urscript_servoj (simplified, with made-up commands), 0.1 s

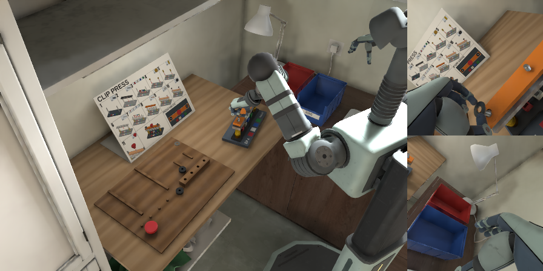R joints 171 67 44 117 79 -12 -45, 428 -350 317, 0 0 -100, 100 0 0, 81, tips 13 -10 103, 18 89 104, 3 90 105, -11 90 102. L joints 131 10 42 109 62 3 34, 520 160 140, 0 -1 -100, -82 -57 0, 10, tips 14 -23 90, 15 -53 92, 5 -37 57, -8 -35 50. Torso joints 754. Base. Camera -394 822 1091, 64 -35 -69, -48 -88 0
right: servoj([2.9833, 1.1731, 0.7739, 2.0476, 1.3821, -0.2076, -0.7912])
right: rq_move(0)
right: set_thumb([0.013, -0.010, 0.103])
right: set_index([0.018, 0.089, 0.104])
right: set_middle([0.003, 0.090, 0.105])
right: set_ring([-0.011, 0.090, 0.102])
left: servoj([2.2918, 0.1670, 0.7251, 1.9071, 1.0905, 0.0607, 0.5997])
left: rq_move(224)
left: set_thumb([0.014, -0.023, 0.090])
left: set_index([0.015, -0.053, 0.092])
left: set_middle([0.005, -0.037, 0.057])
left: set_ring([-0.008, -0.035, 0.050])
set_torso([0.754])
set_base([0.000, 0.000, 0.0000])

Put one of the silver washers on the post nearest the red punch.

left: servoj([2.2871, 0.1739, 0.7182, 1.9142, 1.0861, 0.0727, 0.6004])
left: rq_move(230)
left: set_index([0.015, -0.051, 0.091])
set_base([0.000, 0.000, 0.0004])
